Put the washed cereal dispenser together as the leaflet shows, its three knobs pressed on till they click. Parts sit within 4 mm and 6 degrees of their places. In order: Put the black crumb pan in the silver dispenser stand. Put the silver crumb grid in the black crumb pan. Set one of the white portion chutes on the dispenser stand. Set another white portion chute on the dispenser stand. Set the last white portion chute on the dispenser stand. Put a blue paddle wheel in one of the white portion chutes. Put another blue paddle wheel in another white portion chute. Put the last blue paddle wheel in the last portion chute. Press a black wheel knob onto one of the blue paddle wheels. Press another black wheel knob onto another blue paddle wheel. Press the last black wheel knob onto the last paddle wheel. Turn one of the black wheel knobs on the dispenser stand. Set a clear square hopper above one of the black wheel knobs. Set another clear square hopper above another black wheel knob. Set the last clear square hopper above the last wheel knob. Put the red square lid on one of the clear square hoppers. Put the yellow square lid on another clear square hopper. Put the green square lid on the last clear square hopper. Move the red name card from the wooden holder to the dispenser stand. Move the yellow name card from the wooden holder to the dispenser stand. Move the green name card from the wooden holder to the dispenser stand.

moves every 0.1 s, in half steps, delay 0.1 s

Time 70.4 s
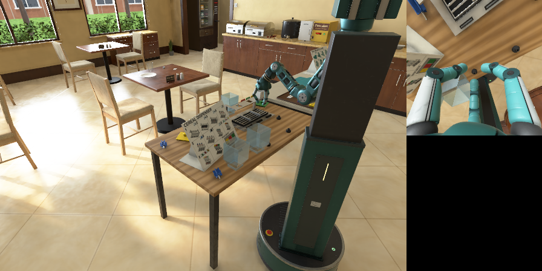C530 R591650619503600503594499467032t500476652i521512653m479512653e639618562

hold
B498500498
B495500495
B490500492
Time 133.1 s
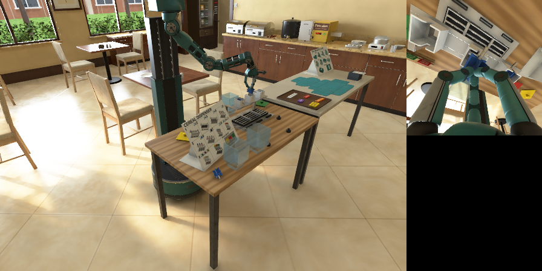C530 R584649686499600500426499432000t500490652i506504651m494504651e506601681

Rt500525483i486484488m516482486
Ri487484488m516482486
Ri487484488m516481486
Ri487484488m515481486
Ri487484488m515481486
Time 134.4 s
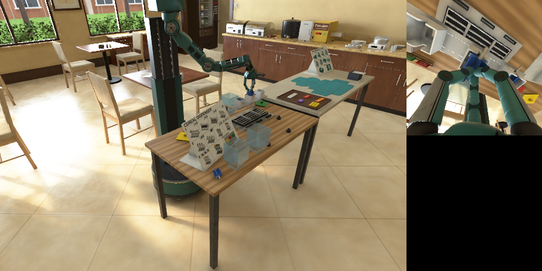C530 R583653686502600501427502432000t500490652i507504651m494504652e504603680

R499510498i489483489m514481486
R499510498i489483489m514481486
R500510500t500526482i489483489m514481486
R500512500i489483489m514481486
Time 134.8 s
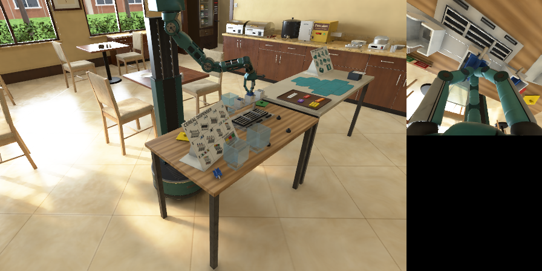C530 R583656686502600501427502432000t500490652i507504651m494504652e504603680

R500512500i489483489m514481486
R500510500i489483489m514481486
R500510500i489483489m514481487
R500510500i490483489m514481487
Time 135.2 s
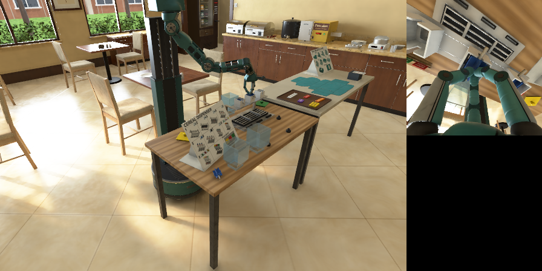C530 R583658686502600501427502432000t500490652i507504651m494504652e504603680

R500510500i490483489m514481487
R500510500i490483490m514481487
R498510501i490483490m514481487
R498510501i490483490m514481487
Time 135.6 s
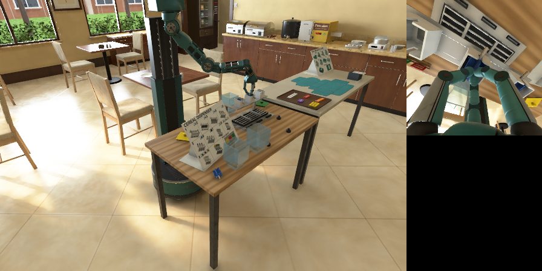C530 R583661686502600501427502432000t500490652i507504651m494504652e504603681

R500510500i490483490m514481487
R500510500i490483490m513481487
R500508500i490483490m513481487
Ri490483490m513481487
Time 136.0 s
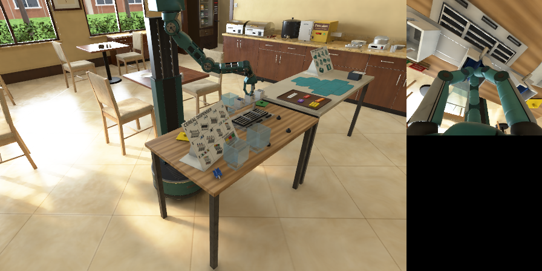C530 R583663686502600501427502432000t500490652i507504651m494504652e504603681

Ri490483490m513481487
Ri490483490m513481487
Ri490483490m513481487
R499504498t500514492i494493496m508492495
R499500498t500499500i499500500m501500500
Ri501500500m499500500
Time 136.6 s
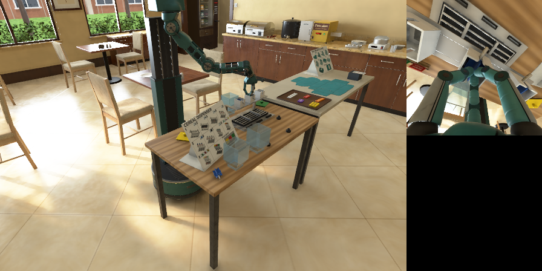C530 R583663686502600501427502432001t500490652i507504651m494504652e504603680

R498500501t500499500i501501500m499501500
Rt500499499i502501499m498501499
hold
Rm498501500
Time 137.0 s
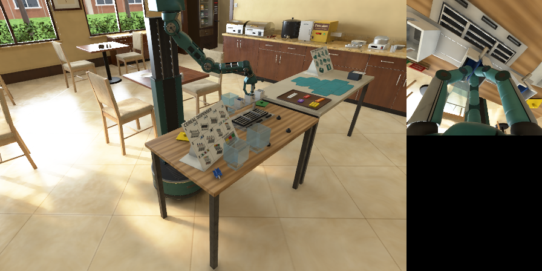C530 R583662686502600501427502432005t500486653i509505651m493504651e504603681

R500500500
Rm497502501
R500490500t500497499i505503501m492505501
R500472500t500496500i507504502m491505502
R498460504499498498500t500497501i505503502m493504502
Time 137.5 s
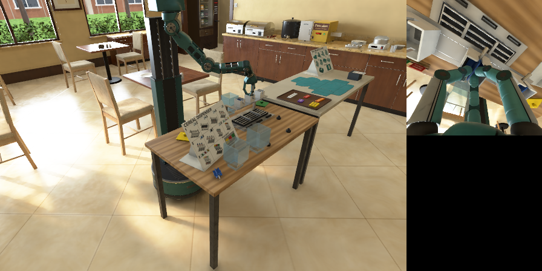C530 R583662686502600501427502432008t500486652i510506651m490506651e504603681

R496454509497496499500i502501501m498501501
R490464530495492499500t500501500m501500500
R478484560489484497500t500501500
R464498587486478497500
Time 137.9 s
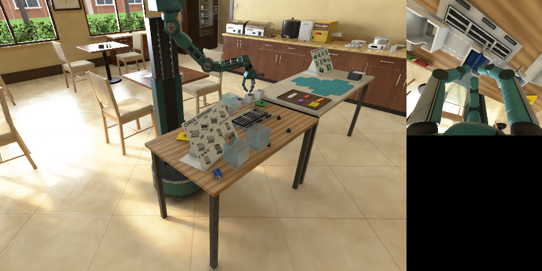C530 R582653689503600499429501429018t500483653i515509652m484509653e503604682

R457498603485476495500
R460498592485478495500
R472500561489484497500
R485502533495490499500
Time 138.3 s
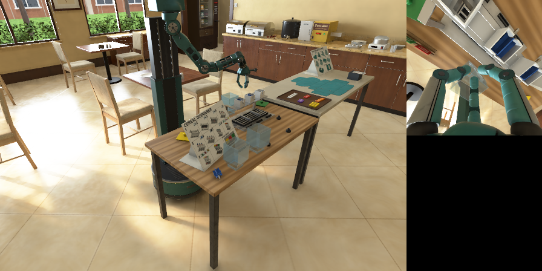C530 R574652709508599489442495418017t500483653i515509652m485509653e496610693

hold
hold
hold
hold
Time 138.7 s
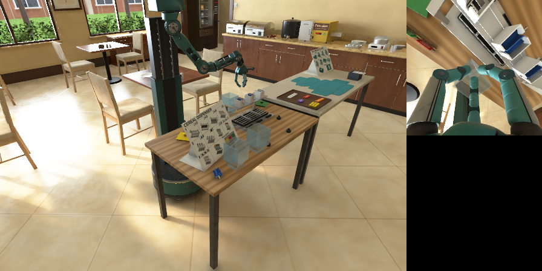C530 R572653713509599486446493416017t500483653i515509652m485509653e495610695

B498500497
B491500490
R498500501 B482500478
R497498502 B472501466
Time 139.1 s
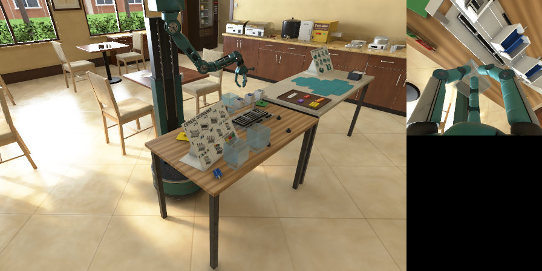C530 R572653712508599487445493417017t500483653i515509652m485509653e494610696

B463502455
B455502447
B449503440
R500500500 B444503433
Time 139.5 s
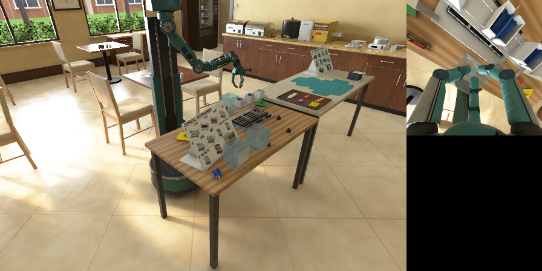C530 R564653708507599486435493425017t500483653i515509652m485509653e485610702

B440504429
B437504425
B436505424
B436505424
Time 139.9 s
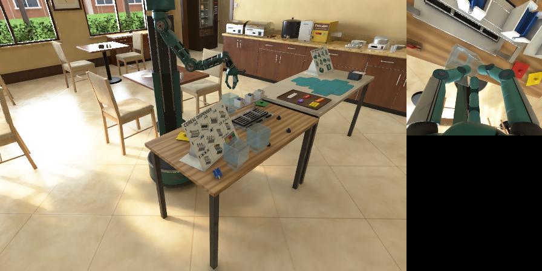C530 R550653702503599484420493441017t500483653i515509652m485509653e471610714

B438504428
B442504433
B447504436
B453503444
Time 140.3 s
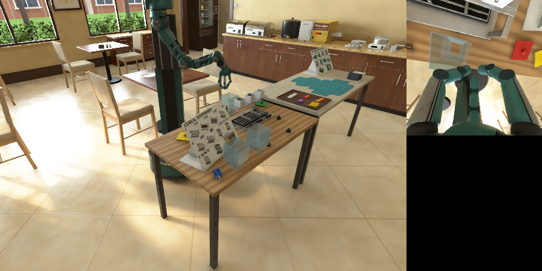C530 R534652702500599484408493460017t500483653i515509652m485509653e460610730

R501502497 B460502454
R502502499 B468502463
B477501473
B486501486
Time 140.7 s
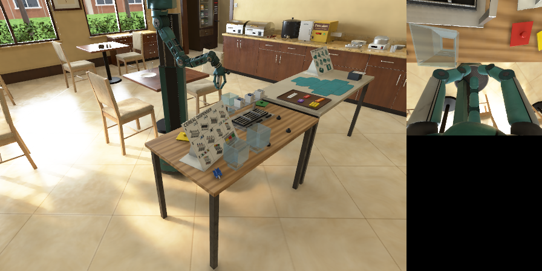C530 R524652703497599484403493475017t500483653i515509652m485509653e455610742

R501500497 B496501494
B507501491
R500502496 B517500481
R498502492 B527500467
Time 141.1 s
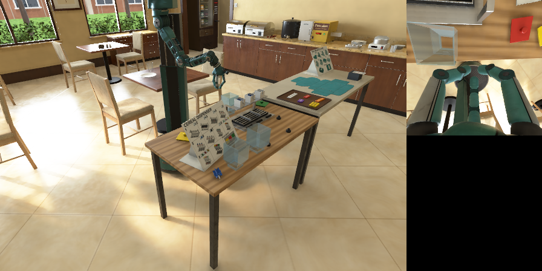C530 R523652703497599484403493477017t500483653i515508652m485509653e455610744

B536499456
B544498446
R496500493 B552497439
B558497434
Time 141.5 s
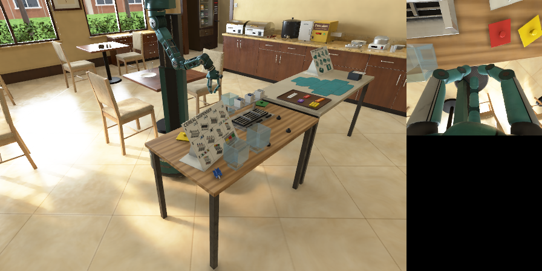C530 R508653676495599484401493489017t500483653i515508652m485509653e445610725

B562496430
B565495426
B567495425
B567495426
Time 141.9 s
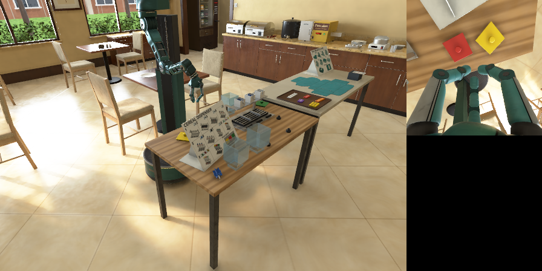C530 R474653634492599486401493509017t500483653i515508652m485509653e423610695

B565495428
B562495432
B557496439
B551496447
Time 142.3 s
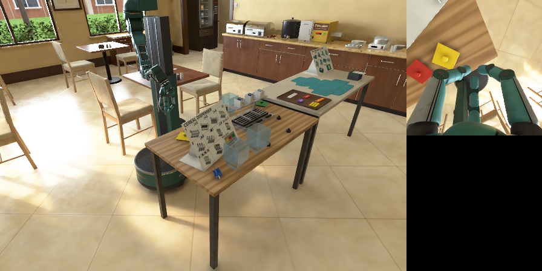C530 R429653597489599488405493531017t500483653i515508652m485509653e393610669

B544497455
R503498505 B535498465
B525498475
B515499485
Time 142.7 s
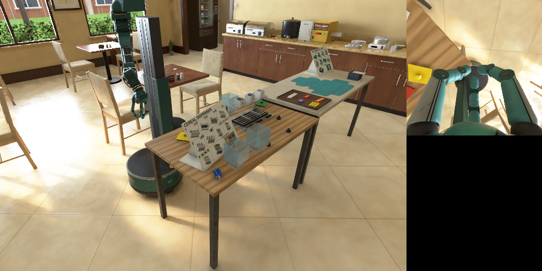C530 R394653579488599490411494545017t500483653i515508652m485509653e369610655

R508498505
B503499502
B505499504
B510499508
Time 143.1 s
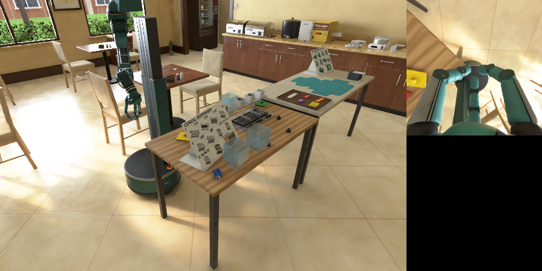C530 R389652577487599490412493547017t500483653i515508652m485509653e365610652

R495502496 B514499513
B518499519
B521499524
B525500528
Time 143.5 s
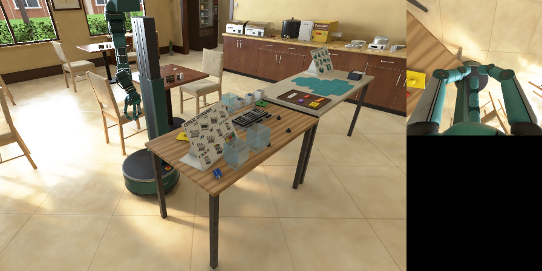C530 R388653573488599490411493544017t500483653i515508652m485509653e362610649

R503500501 B529500533
B533500536
B536501540
B540501545
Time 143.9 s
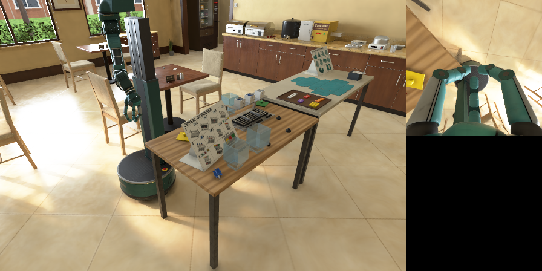C530 R390653568488599489407493537017t500483653i515508652m485509653e357610641

R500500500 B543502547
B546502550
B549503552
B553503554
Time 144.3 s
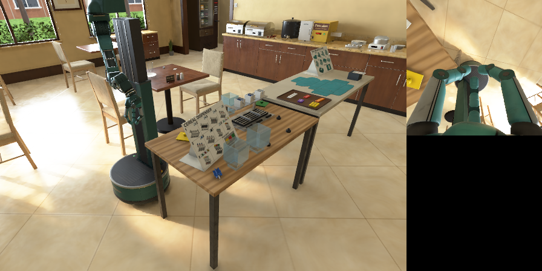C530 R393652560490599487403493525017t500483653i515508652m485509653e352610628

B556504556
B558504558
B560504558
B562505559
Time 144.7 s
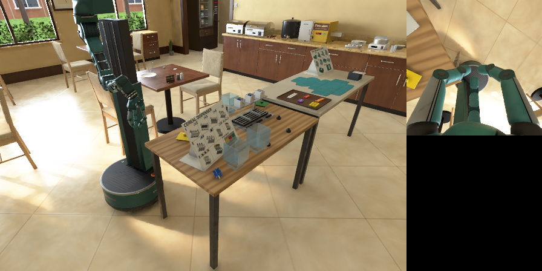C530 R400652550492599486401493509017t500483653i515508652m485509653e348610611

B564505562
B567505561
B568505561
B569505563
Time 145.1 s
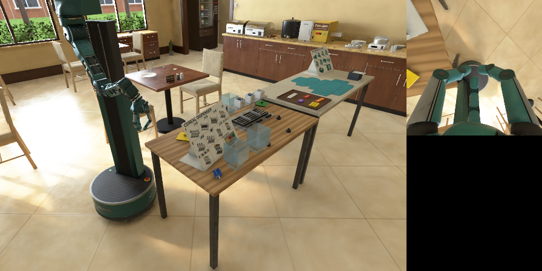C530 R409652540495599485401493490017t500483653i515508652m485509653e347610589

B571505564
B573506565
B573506567
B573506566
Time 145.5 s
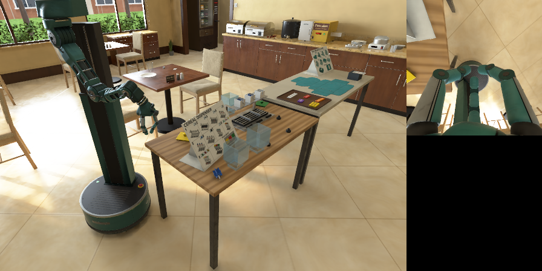C530 R421652530498599484405493470017t500483653i515508652m485509653e350610566

B574505565
R503500501 B574505566
B574506568
B574506569
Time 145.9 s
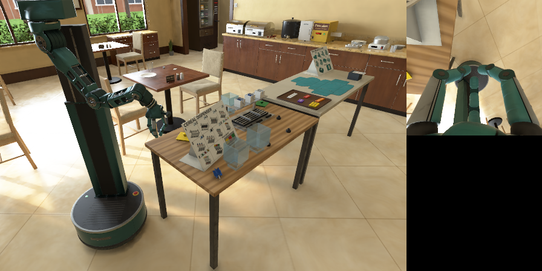C530 R434652523502599484413493451017t500483653i515508652m485509653e358610543

B574505566
B574505565
B573505566
B572505565
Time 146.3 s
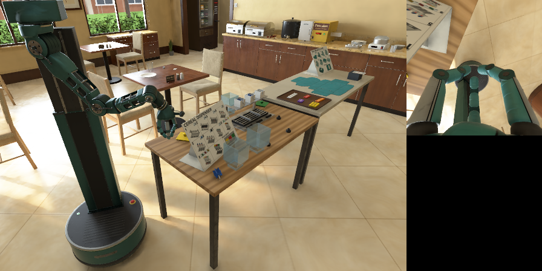C530 R450652519505599485426493433017t500483653i515508652m485509653e370610522

B570505563
B569505562
B567505560
B565504557
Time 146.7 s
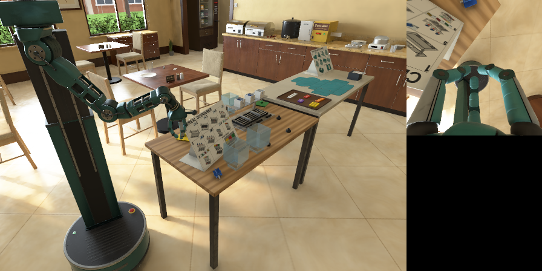C530 R465652519508599486442493419017t500483653i515508652m485509653e387610505

B564504554
B562503554
B560503552
B557503550
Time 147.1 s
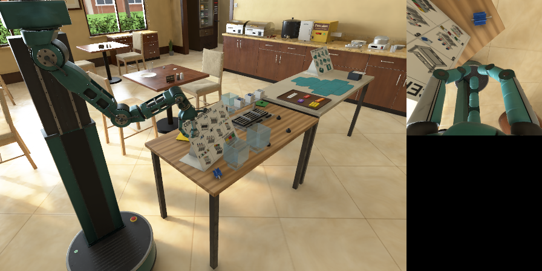C530 R479652521511599488458493410017t500483653i515508652m485509653e404610493

B555503547
B552502544
R500500500 B549502541
B546502540
